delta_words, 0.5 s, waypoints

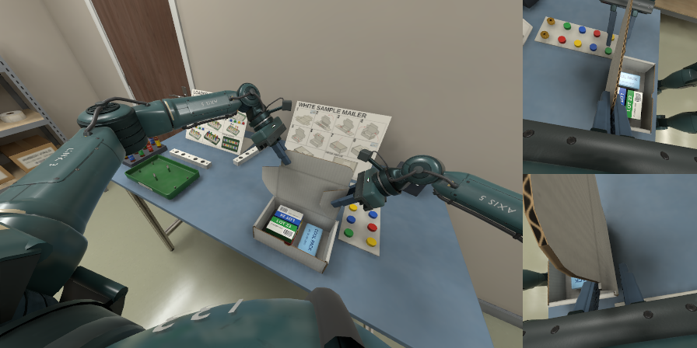R 227 394 349, -56 77 29, 46 1 89, 27. L 78 307 431, 57 76 -31, -48 0 -88, 2. Base. Head 18 40. Camera 554, 0 65 76, 100 0 0

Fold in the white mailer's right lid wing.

R left 2 up 1 away 2 cw 1 close 27 L right 2 near 1 tipaway 0 close 2 B500500500
